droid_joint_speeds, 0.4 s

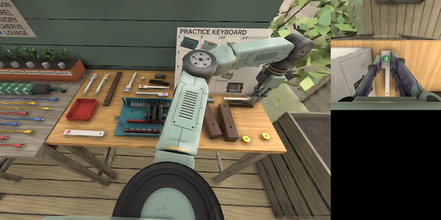R joints 7 101 92 68 80 92 15, 698 -418 33, 1 0 -100, -100 1 -1, 22. Torso joints 573. Base. Camera 232 3 496, 62 3 -78, 4 -100 0

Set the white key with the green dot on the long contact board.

[-0.41, 0.20, -0.24, 0.50, -0.17, 0.16, 0.26, 1.00, 0.000, 0.000, 0.000, 0.000]
